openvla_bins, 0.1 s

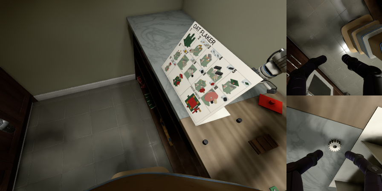R 454 -33 655, -15 37 92, -85 42 -31, 44, tips 0 -31 146, 0 30 147. L -363 78 335, 0 59 81, 95 24 -18, 30, tips 0 24 146, 0 -23 146. Base. Camera 572, 0 -60 -80

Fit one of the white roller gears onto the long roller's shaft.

126 131 135 128 128 128 88 128 128 128 128 128 128 128 128 128 128 128 128 60 128 128 128 128 128 128 128 128 128
